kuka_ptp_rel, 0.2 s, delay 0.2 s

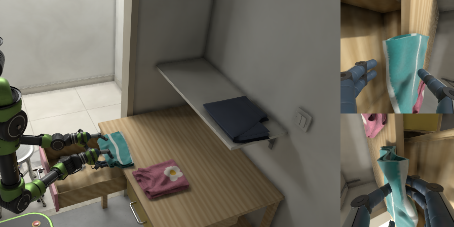R joints -38 -9 89 58 41 121, 553 -17 775, 88 5 -47, -47 -3 -88, 7, tips 0 -10 143, 12 14 146, -12 14 146. L joints -13 -18 96 12 18 166, 548 130 751, 83 -11 -55, 54 -12 83, 79, tips 0 49 145, 12 -47 147, -12 -48 146. Torso joints 547. Base. Camera 53 -1356 2104, 43 69 -58, 88 -46 10

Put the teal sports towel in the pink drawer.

R: GRIP(0.0)
L: PTP_REL {A1 0.06, A2 1.08, A3 -1.05, A4 0.33, A5 0.27, A6 -0.43}
L: GRIP(81.3)
